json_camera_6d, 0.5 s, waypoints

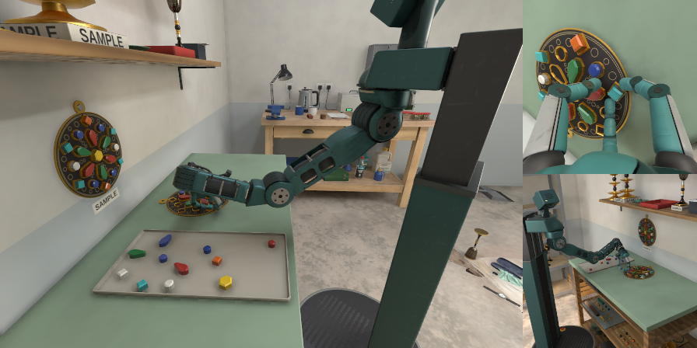R -190 109 880, 5 65 76, -10 76 -65, 33, tips 0 -24 152, 22 13 152, -22 12 153. Base. Camera 478, 0 -92 -40
{"arm": {"position": [-0.190, 0.109, 0.880], "rotation": [0.994, 0.041, -0.098, -0.095, 0.757, -0.647], "gripper": 0.033, "thumb": [0.000, -0.024, 0.152], "index": [0.022, 0.013, 0.152], "middle": [-0.022, 0.012, 0.153]}, "base": [0.000, 0.000, 0.000]}

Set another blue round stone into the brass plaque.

{"arm": {"position": [-0.190, 0.096, 0.859], "rotation": [0.998, 0.009, -0.055, -0.044, 0.743, -0.668], "gripper": 0.029, "thumb": [0.000, -0.022, 0.151], "index": [0.020, 0.012, 0.151], "middle": [-0.018, 0.010, 0.151]}, "base": [0.000, 0.000, 0.000]}
